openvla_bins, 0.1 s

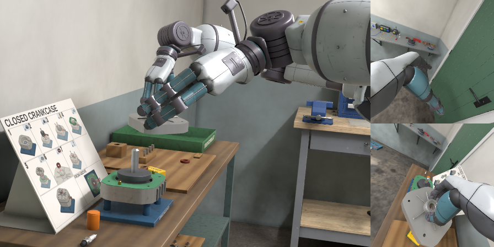R -80 -36 1760, -6 98 17, -46 13 -88, 40, tips 22 27 153, 34 88 155, 9 88 155. L -46 -32 1007, -82 53 23, 15 -19 97, 119, tips 21 14 152, 30 -130 154, 6 -130 154. Base. Camera 1380, 7 -98 -17

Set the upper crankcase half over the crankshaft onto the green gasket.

125 130 115 128 141 130 54 128 128 128 128 128 128 128 128 128 128 128 128 128 128 128 255 128 128 128 128 128 128 128 128 128 128 128 128
